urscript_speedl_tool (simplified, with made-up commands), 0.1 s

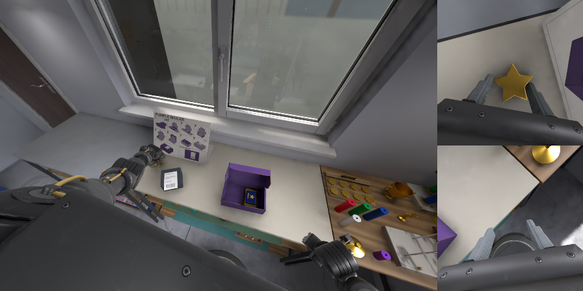R 388 716 86, 27 93 23, 65 0 -76, 64. L -428 846 589, -25 93 26, 72 0 69, 66. Base. Camera 863, 0 74 67, 100 0 0

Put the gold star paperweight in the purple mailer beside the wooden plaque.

right: speedl(in_tool([0.000, 0.000, 0.000, 0.00, 0.00, 0.00]), a=5)
right: rq_move(108)
left: speedl(in_tool([0.032, -0.002, -0.119, 0.00, 0.00, 0.00]), a=5)
left: rq_move(117)
set_base([0.000, 0.000, 0.00])
